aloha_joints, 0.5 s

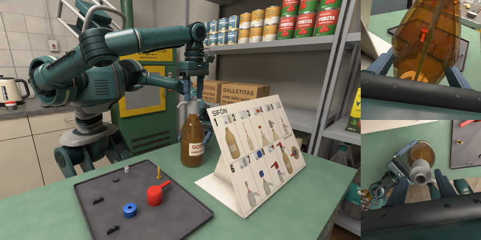R joints 110 5 -93 58 -73 99 -106, 532 -8 271, 1 1 -100, -34 -94 -1, 54. L joints 77 33 -101 76 -6 40 -104, 532 -12 98, 4 -97 -25, -100 -4 -1, 92. Torso joints 393. Base. Camera 783 -618 382, -43 86 -29, 89 45 1
[1.342, 0.567, -1.755, 1.333, -0.109, 0.695, -1.817, 0.84, 1.917, 0.090, -1.615, 1.015, -1.270, 1.731, -1.850, 0.49, 0.393, 0.000, 0.000, 0.000]

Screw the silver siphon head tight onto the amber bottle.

[1.343, 0.569, -1.755, 1.336, -0.109, 0.694, -1.816, 0.75, 1.862, 0.097, -1.572, 1.034, -1.324, 1.733, -2.846, 0.12, 0.392, 0.000, 0.000, 0.000]
